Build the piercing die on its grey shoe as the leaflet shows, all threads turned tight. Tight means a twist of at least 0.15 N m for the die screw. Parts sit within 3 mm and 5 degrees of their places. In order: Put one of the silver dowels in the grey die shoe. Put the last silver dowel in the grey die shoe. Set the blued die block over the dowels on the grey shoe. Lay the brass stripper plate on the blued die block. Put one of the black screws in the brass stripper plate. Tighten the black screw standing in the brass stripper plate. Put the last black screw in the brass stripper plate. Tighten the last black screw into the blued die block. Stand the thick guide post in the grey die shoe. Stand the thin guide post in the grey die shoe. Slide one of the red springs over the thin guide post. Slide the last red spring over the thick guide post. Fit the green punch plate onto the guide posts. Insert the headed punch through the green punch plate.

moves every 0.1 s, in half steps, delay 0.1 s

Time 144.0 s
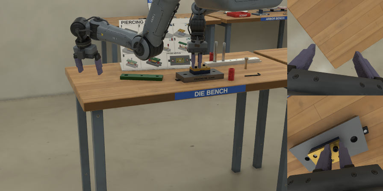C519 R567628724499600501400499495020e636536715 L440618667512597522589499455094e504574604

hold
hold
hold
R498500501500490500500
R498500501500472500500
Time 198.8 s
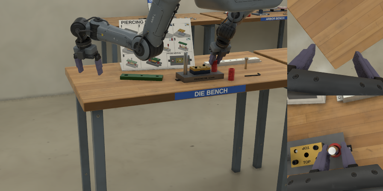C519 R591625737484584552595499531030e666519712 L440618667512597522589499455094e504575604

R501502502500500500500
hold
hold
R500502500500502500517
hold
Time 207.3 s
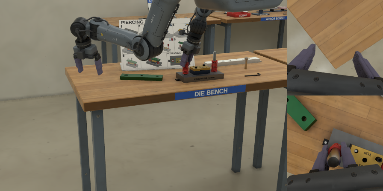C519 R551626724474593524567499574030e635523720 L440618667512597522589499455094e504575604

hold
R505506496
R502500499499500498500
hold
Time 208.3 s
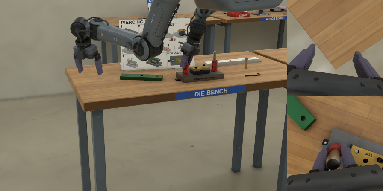C519 R551626725474594524567499574030e634524720 L440618667512597522589499455094e504575604

hold
hold
hold
hold
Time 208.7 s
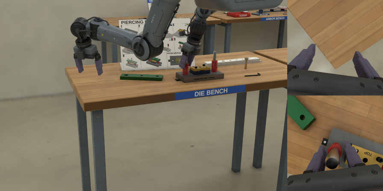C519 R552626724475594523567499574047e634524720 L440618667512597522589499455094e504575604

hold
hold
R513490487
R527476474
R539462466
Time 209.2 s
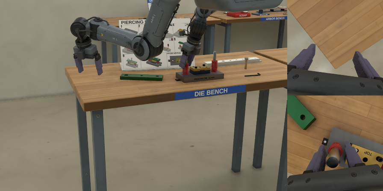C519 R553625723475594523567499575047e635523720 L440618667512597522589499455094e504575604

R538450462500498500525
R519432457501490502500
R493418456503484501500
R456430458503480501500e464468512
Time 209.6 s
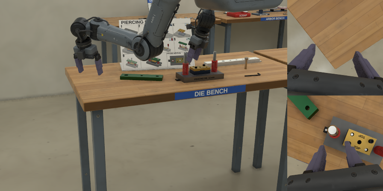C519 R560614715473594523564499577047e644518720 L440618667513597522589499455094e504575604

R420454464501478502500e429478514
R401482481501478502500
R394504500501478504500
R397522514501478504500
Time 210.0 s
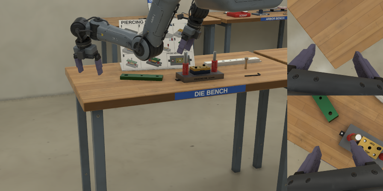C519 R545603708469593520551499586072e631514722 L440618667512597522589499455094e504575604

R398528524501480504500
R401534532501480504500
R405540539499478504500
R413544549499478504500
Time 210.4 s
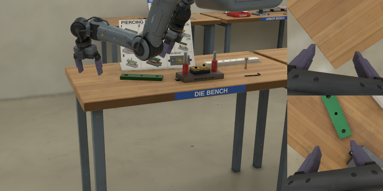C519 R523609712464592515537499593072e615518720 L440618667512597522589499455094e504575604

R421548554501478504500
R432550555501480504500
R445550550501482504500
R464544538501488504500
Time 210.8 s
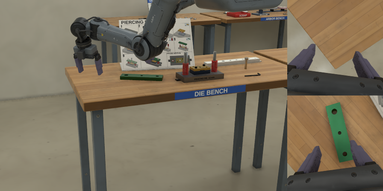C519 R505619723460591508521500598072e600523715 L440618667512597522589499455094e504575604

R481534524
R495520510
R499508504
hold
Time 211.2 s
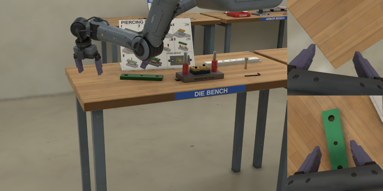C519 R499627728458591506516500599072e593528711 L440618667512597521589499455094e504575604

hold
R496522499
R489542499500498500500
R484552497
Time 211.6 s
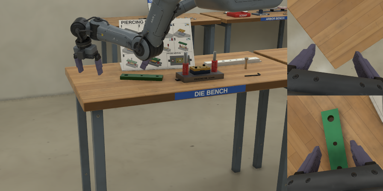C519 R499629729458590507516500599072e592529710 L440618667512597522589499455094e504575604

R485552501
R488544502
R491532503
R494516502
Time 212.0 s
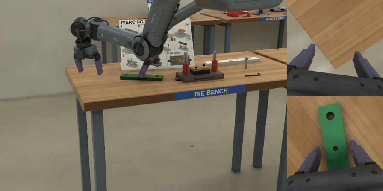C519 R496640728458591506515500599072e585536702 L440618667512597522589499455094e504575604

hold
hold
R501500502500500500460
R500500500500500500460
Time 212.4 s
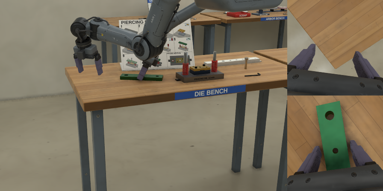C519 R495642729458590506515500599072e583537700 L440618667512597522589499455094e504575604

R500500500500500500460
R500500500500500500460
R500500500500500500460
R500500500500500500490
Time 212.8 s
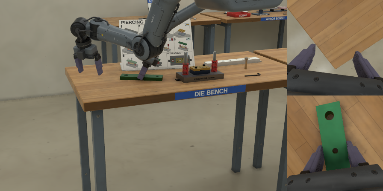C519 R495642729458590506515500599056e583538700 L440618667512597522589499455094e504575604

R500500500500500500490
R500500500500500500490
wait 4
R501478504
R507456508
R523434524500494500500
R543422534500488500500
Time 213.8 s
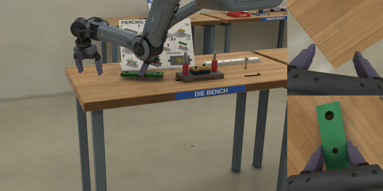C519 R497636729458591506515500599056e585535703 L440618666512597522589499455094e504575604

R563420538501486502500
R577426533501484502500e585438558
R585432526500482500500
R589436520498482501500
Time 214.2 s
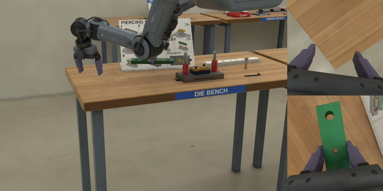C519 R512620737458591502503500600056e602522716 L440618667513597522589499455094e504575604

R594440515498484501500
R596442509500484500500
R596442503500484500500
R597446499500484500500
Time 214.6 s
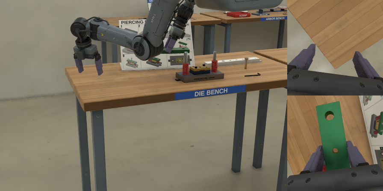C519 R532608740458591496491500600056e623511722 L440618667513597522589499455094e504575604

R599450494500484500500
R601454487498482501500
R602460476498482501500
R599470468500484500500
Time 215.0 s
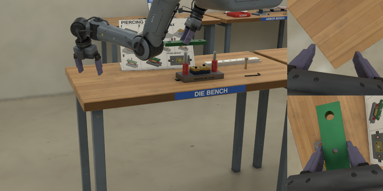C519 R554598737458591491478500598056e644504722 L440618667512597522589499455094e504575604

R585494463500486500500
R565520461500490500500
R533534474498494501500
R511534490
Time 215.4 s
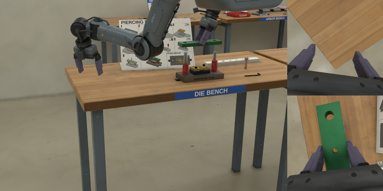C519 R571599729460591487470500595056e662502717 L440618666513597522589499455094e504575604

R501518502e494500502
hold
hold
hold
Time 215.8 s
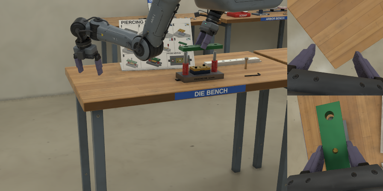C519 R571603729460590486469500595056e661504717 L440618667512597522589499455094e504575604

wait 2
R498504501503500501500
R496512501
R500516500
R500516500
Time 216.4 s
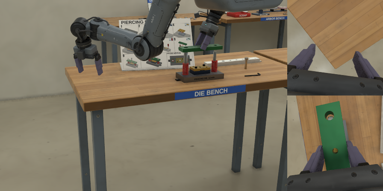C519 R571605729459590487469499595056e661504717 L440618666512597521589499455094e504575604

R502522499
R501528502
R501534502
R501536502
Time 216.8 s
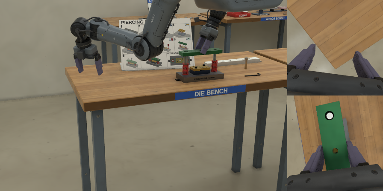C519 R571610729459590487469499595056e659507717 L440618666512597521589499455094e504575604

R502536499
R502532499
R502526499
R504518499499500498500
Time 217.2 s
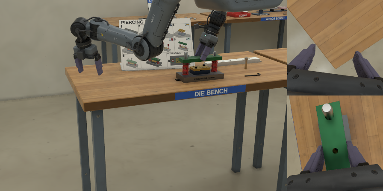C519 R571619729459590488469499595056e657511718 L440618667512597521589499455094e504575604

R504512499
hold
R502506499
R501500502503500501500
R499500503
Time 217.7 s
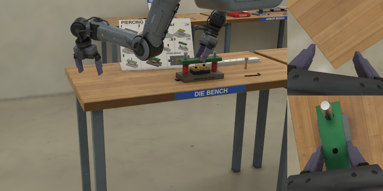C519 R571620729459590487469500595056e656511718 L440618667512597522589499455094e504575604

hold
R499500503500500500500
hold
R498502501500500500516
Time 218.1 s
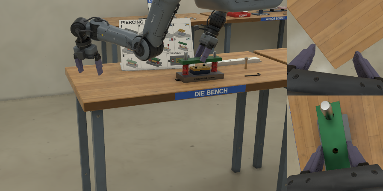C519 R571620729459590487469500595056e656511718 L440618667512597522589499455094e504575604

hold
hold
hold
hold
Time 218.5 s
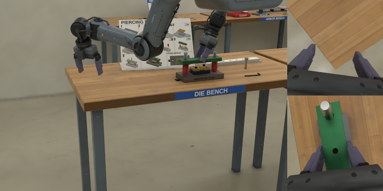C519 R571620729459590487469500595056e656511718 L440618667512597522589499455094e504575604

hold
hold
hold
hold
R507482502
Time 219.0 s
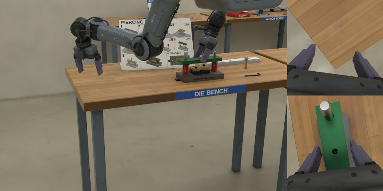C519 R571620729459590487469500595072e656512718 L440618667512597522589499455094e504575604

R515462506
R525442512500512500500
R537432517500526500466
R556438529500544500500
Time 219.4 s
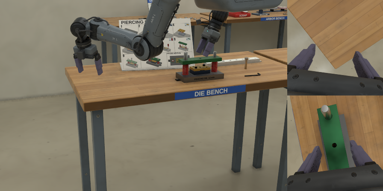C519 R575610731458590490475499597072e661508716 L440618667512597522589499455094e504575604

R572450539500558500500
R583466546500564500500
R588480548498564501500
R590490552498564501500
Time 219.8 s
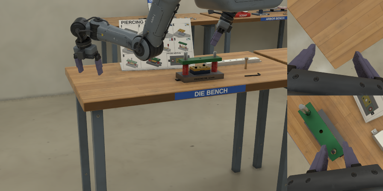C519 R591601740458590509519499598038e679505707 L440618667512597522589499455094e504575604

R592496553500566500500
R593502551499566498500
R593508551499564498500
R592514553500566500500
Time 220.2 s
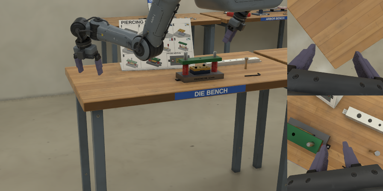C519 R612600752467591527564500577038e690505697 L440618667512597522589499455094e504575604

R591520551500566500500
R589526550500564500500
R586532549500562500500
R574538544500558500500
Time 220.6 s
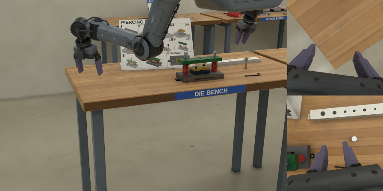C519 R632605763484591539593501537038e693505694 L440618667512597522589499455094e504575604

R560540539499550498500e477504527
R537538528501532497500e476504527
R517528518502514499500e481502519
R506516506
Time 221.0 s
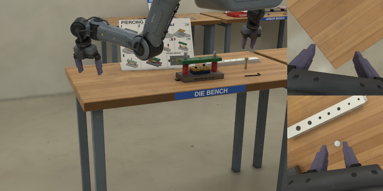C519 R643613771497591542600500507038e689506698 L440618667512597522589499455094e504575604

R503506501
hold
hold
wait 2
R500518506
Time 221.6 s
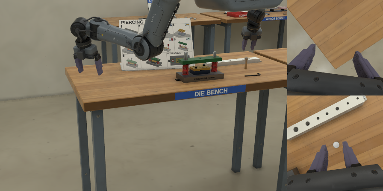C519 R643615771497591542600500506038e688506699 L440618667512597522589499455094e504575604

R499538511500502500500
R499548511
R500548513
R499540511
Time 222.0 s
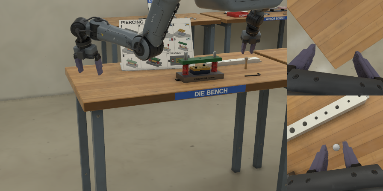C519 R643622773497591542600500505038e684508703 L440618667512597522589499455094e504575604

R499528509
R499514504
hold
hold
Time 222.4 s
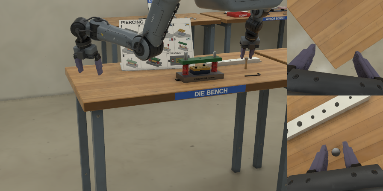C519 R643628775497591542600500505038e679511706 L440618667512597522589499455094e504575604

R500500500500500500462
hold
hold
hold
hold
